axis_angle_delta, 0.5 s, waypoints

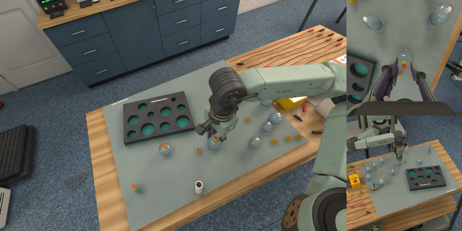R 529 98 93, 0 0 -100, -95 -31 0, 31. Base. Camera 296 251 624, 57 -5 -82, -25 -96 -11

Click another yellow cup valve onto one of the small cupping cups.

position: -0.2 4.8 0.9
base: 0.0 0.0 0.0
